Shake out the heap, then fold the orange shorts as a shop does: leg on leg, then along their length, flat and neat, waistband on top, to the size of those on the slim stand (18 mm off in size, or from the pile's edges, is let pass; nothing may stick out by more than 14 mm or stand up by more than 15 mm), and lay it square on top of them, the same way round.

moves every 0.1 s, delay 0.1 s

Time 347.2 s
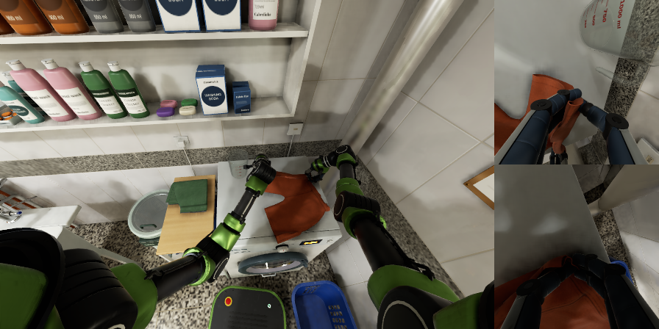C548 R591691393490600502596510475000t500491642i512504645m488504644e582620308 L516667388508591541491460591000t500501644i512499647m488494647e468650280 E505548

R498498499500503499500t500478503i500524501m500524502
R497499500500503499500t500488502i500513501m500513501
R497499501500507499500t500496500i500504500m500504500
R496499504500511498500
R496498505500514498500t500501500
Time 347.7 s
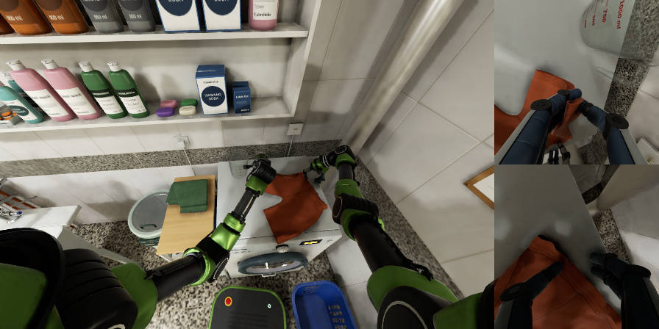C548 R590691394492600502595509469040t500471645i512527646m488528647e581622307 L516667388508591541491460591000t500501644i512499647m488494647e468650280 E505548

R495499506499515498500
R495499506499515498500
R495499507499515498500
R495499507500515499500
R495499506500516499500
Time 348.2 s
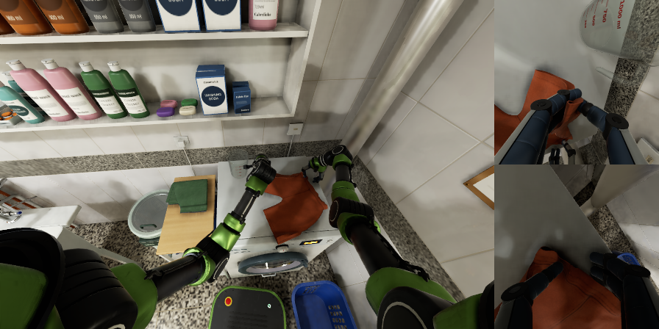C548 R589691396494600502587506451039t500472645i512527646m488527647e579625305 L516667388508591541491460591000t500501644i512499647m488494647e468650280 E505548

R494499507500517498500
R494499507499518498500
R494498509499518498500
R494498509498518498500
R494499509498518498500
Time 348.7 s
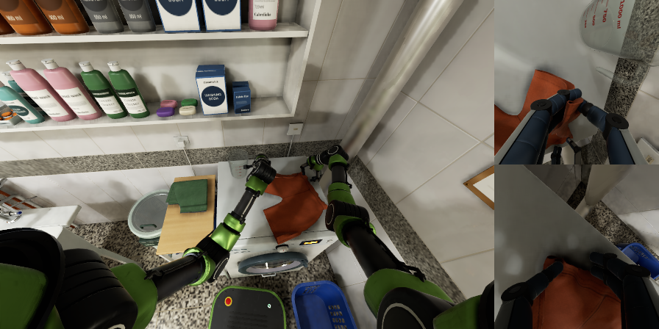C548 R587691399496600502576504435039t500472645i512527646m488527647e576627304 L516667388508591541491460591000t500501644i512499647m488494647e468650280 E505548

R494498509499519498500
R494499508499519498500
R494498508499519498500
R495498507499518498500
R495498506500518499500
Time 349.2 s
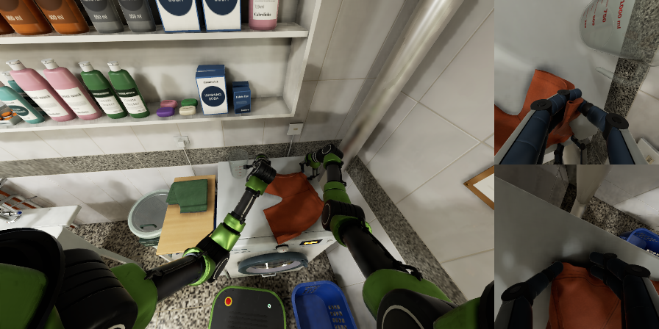C548 R585691403499600500555500417039t500472645i512527646m488527647e573627305 L516667388508591541491460591000t500501644i512499647m488494647e468650280 E505548

R496498505500518499500
R496498504500518500500
R496497504500518500500
R496497504501518500500
R496497504501518499500
